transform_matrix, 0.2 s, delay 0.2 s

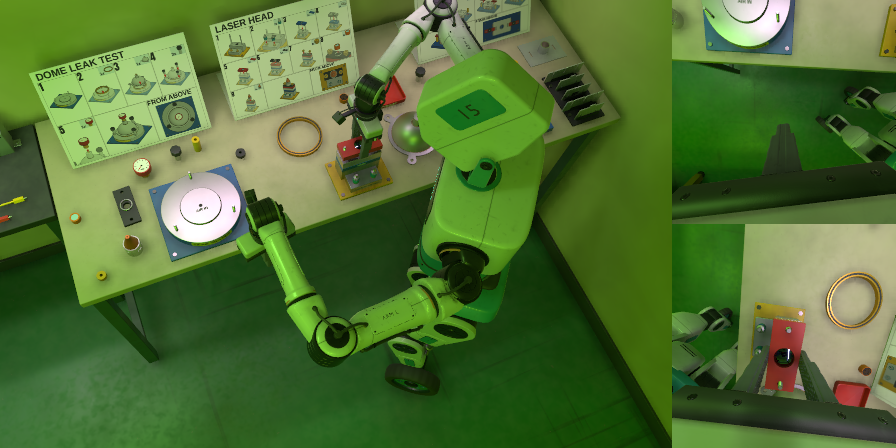R 368 -183 983, 1 0 -100, 63 -78 1, 50. L 481 247 1047, 0 0 -100, -63 -77 0, 0. Base. Camera 222 772 2506, 8 -42 -91, -95 -29 5
right matrix: 0.779 0.627 0.010 0.368 0.627 -0.779 -0.002 -0.183 0.007 0.008 -1.000 0.983; gripper: 0.050
left matrix: 0.773 -0.634 0.001 0.481 -0.634 -0.773 -0.003 0.247 0.003 0.002 -1.000 1.047; gripper: 0.000
base: 0.000 0.000 0.000

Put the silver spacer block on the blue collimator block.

right matrix: 0.778 0.628 0.012 0.368 0.628 -0.778 -0.001 -0.183 0.008 0.008 -1.000 0.968; gripper: 0.062
left matrix: 0.773 -0.634 0.001 0.481 -0.634 -0.773 -0.002 0.247 0.002 0.001 -1.000 1.047
